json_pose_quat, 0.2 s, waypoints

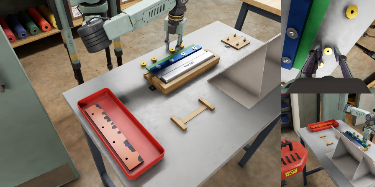R 525 262 23, 0 0 -100, -79 -61 0, 36. Base. Camera 1213 -238 603, -62 30 -73, 45 89 -1
{"arm": {"position": [0.525, 0.262, 0.023], "rotation": [0.001, 0.899, -0.439, 0.000], "gripper": 0.036}, "base": [0.000, 0.000, 0.000]}

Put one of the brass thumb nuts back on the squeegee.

{"arm": {"position": [0.525, 0.262, 0.024], "gripper": 0.015}}
